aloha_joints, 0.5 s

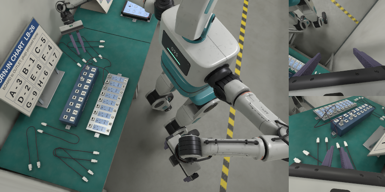R joints 85 66 -117 48 -26 84 -119, 457 -451 44, 6 71 -70, 100 -8 0, 25. L joints -11 117 24 112 119 -90 31, 363 376 259, 0 0 -100, 0 100 0, 128. Torso joints 340. Base. Camera 561 436 1183, -22 -36 -91, -87 50 2
[-0.187, 2.043, 0.422, 1.958, 2.077, -1.576, 0.533, 1.00, 1.487, 1.145, -2.049, 0.841, -0.449, 1.470, -2.078, 0.19, 0.340, 0.000, 0.000, 0.000]

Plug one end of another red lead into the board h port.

[-0.188, 2.044, 0.422, 1.957, 2.077, -1.576, 0.533, 1.00, 1.502, 1.159, -2.046, 0.944, -0.474, 1.386, -2.015, 0.22, 0.340, 0.000, 0.000, 0.000]
